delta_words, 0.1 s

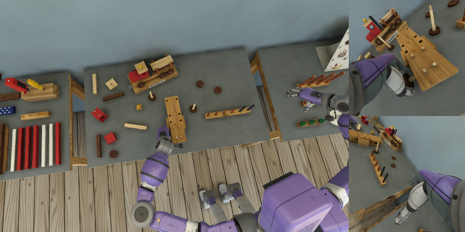R 610 945 310, 0 100 0, -70 0 72, 96, tips 15 -12 123, 21 106 124, 4 106 125, -13 107 122. L -52 1136 162, 2 99 -12, 18 -12 -98, 28, tips 16 -16 124, 16 -74 126, 6 -45 62, -10 -43 56. Base. Camera 1181, 0 97 25, 100 0 0

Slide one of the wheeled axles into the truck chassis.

R right 0t500500500i500500500m500500500r500500500 L up 1 open 1t500501500i500499500m500500500r500500500
